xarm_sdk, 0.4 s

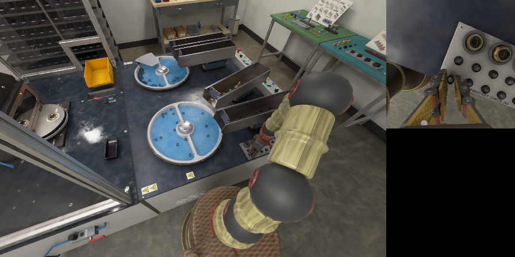R 322 -338 23, 0 1 -100, 42 -91 -1, 13. Base. Camera 44 163 900, 55 -19 -81, -33 -94 0
arm.set_servo_cartesian([322.0, -337.9, 22.6, -179.6, -0.1, 24.9])
arm.set_gripper_position(83)
base.move(0.0, 0.0, 0.0)

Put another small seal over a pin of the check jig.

arm.set_servo_cartesian([322.8, -340.3, 23.1, -179.7, 0.0, 24.9])
arm.set_gripper_position(78)
base.move(-0.1, 0.1, 0.0)
